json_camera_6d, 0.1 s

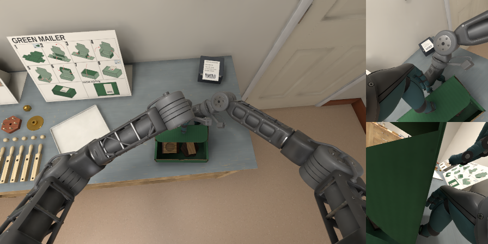R 16 16 800, -14 46 88, -99 -12 -9, 52, tips 15 13 124, 21 80 125, 4 80 125, -13 81 122. L 6 4 638, 0 58 81, -10 81 -58, 45, tips 15 -16 125, 21 -76 125, 4 -77 125, -12 -77 122. Base. Head 0 69. Camera 1616, 0 -36 -93
{"right": {"position": [0.016, 0.016, 0.800], "rotation": [-0.061, 0.879, -0.473, -0.989, -0.119, -0.093], "gripper": 0.052, "thumb": [0.015, 0.013, 0.124], "index": [0.021, 0.080, 0.125], "middle": [0.004, 0.080, 0.125], "ring": [-0.013, 0.081, 0.122]}, "left": {"position": [0.006, 0.004, 0.638], "rotation": [0.995, 0.083, -0.057, -0.100, 0.809, -0.579], "gripper": 0.045, "thumb": [0.015, -0.016, 0.125], "index": [0.021, -0.076, 0.125], "middle": [0.004, -0.077, 0.125], "ring": [-0.012, -0.077, 0.122]}, "base": [0.000, 0.000, 0.000], "head": [-0.001, 1.200]}

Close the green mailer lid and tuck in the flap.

{"right": {"position": [0.016, 0.018, 0.802], "rotation": [-0.062, 0.880, -0.471, -0.988, -0.120, -0.093], "gripper": 0.052, "thumb": [0.015, 0.013, 0.124], "index": [0.021, 0.081, 0.125], "middle": [0.004, 0.080, 0.125], "ring": [-0.013, 0.081, 0.122]}, "left": {"position": [0.006, 0.036, 0.643], "rotation": [0.995, 0.086, -0.051, -0.100, 0.849, -0.519], "gripper": 0.044, "thumb": [0.015, -0.018, 0.124], "index": [0.021, -0.076, 0.125], "middle": [0.004, -0.077, 0.125], "ring": [-0.013, -0.077, 0.121]}, "base": [0.000, 0.000, 0.000], "head": [0.002, 1.199]}
